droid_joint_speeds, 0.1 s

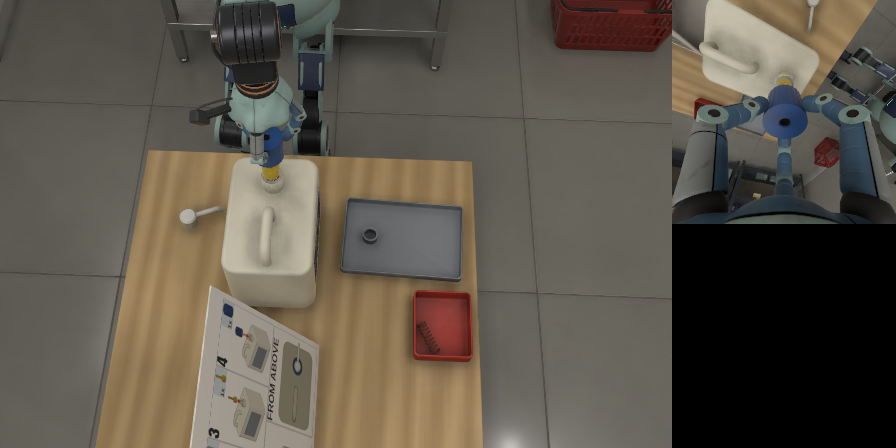R joints -13 28 62 -2 81 -167, 554 121 298, -1 0 -100, -100 0 1, 44, tips 0 -29 146, 26 15 146, -26 16 146. Torso joints 231. Camera 1185 313 1310, -44 -6 -89, -12 99 -1

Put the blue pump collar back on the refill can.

[0.01, 0.05, 0.12, 0.00, -0.18, 0.00, 0.80, 0.000, 0.000, 0.000, 0.000, 0.000, 0.000, 0.000, 0.000, 0.000, 0.000]
